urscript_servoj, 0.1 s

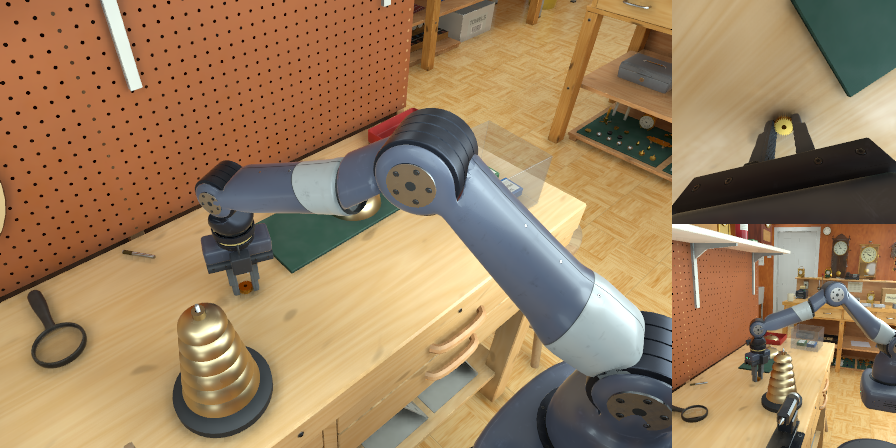R joints -24 58 51 0 70 -135, 614 241 16, 1 0 -100, -37 -93 0, 24. Torso joints 411. Base. Camera 29 487 715, 58 -46 -67, -63 -77 -2
servoj([-0.4123, 1.0210, 0.8963, -0.0064, 1.2132, -2.3486])
rq_move(198)
set_torso([0.411])
set_base([0.000, 0.000, 0.0000])

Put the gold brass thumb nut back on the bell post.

servoj([-0.4117, 1.0225, 0.8934, -0.0055, 1.2155, -2.3495])
rq_move(219)
